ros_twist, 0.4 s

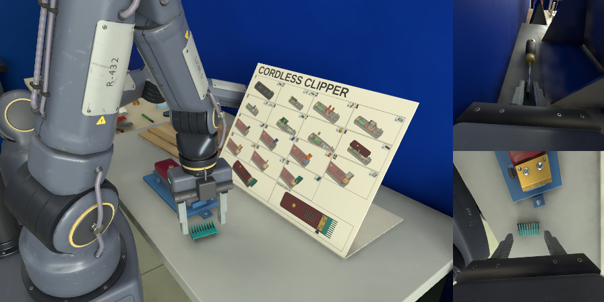R 293 -166 38, 0 0 -100, 97 -23 0, 66. L 686 -57 17, 0 -86 -50, -100 0 0, 16. Base. Camera 17 -665 469, 50 74 -44, 82 -57 -3

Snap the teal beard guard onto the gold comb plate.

right_twist: {linear: {x: 0.000, y: 0.000, z: 0.000}, angular: {x: 0.00, y: 0.00, z: 0.00}}
right_gripper: {position: 0.066}
left_twist: {linear: {x: 0.001, y: 0.002, z: 0.042}, angular: {x: 0.00, y: 0.00, z: 0.00}}
left_gripper: {position: 0.016}
cmd_vel: {linear: {x: 0.000, y: 0.000}, angular: {z: 0.000}}
